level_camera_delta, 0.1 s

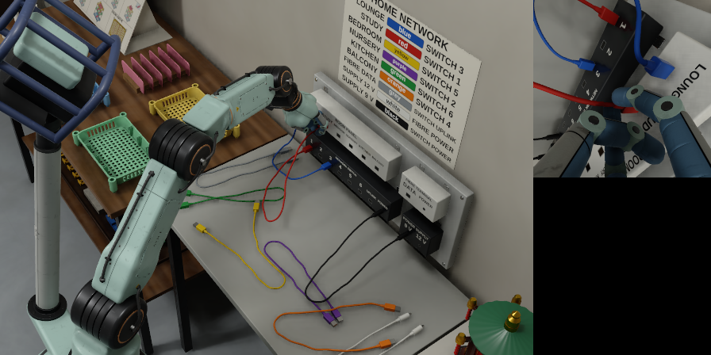R 140 1236 1452, 47 83 30, 68 -56 48, 17, tips 0 28 102, 7 -7 143, -10 -6 143. Base. Camera 1465, 0 70 72, 100 -1 0

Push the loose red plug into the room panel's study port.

R495502498500500500483t500500501i490506497m512507497
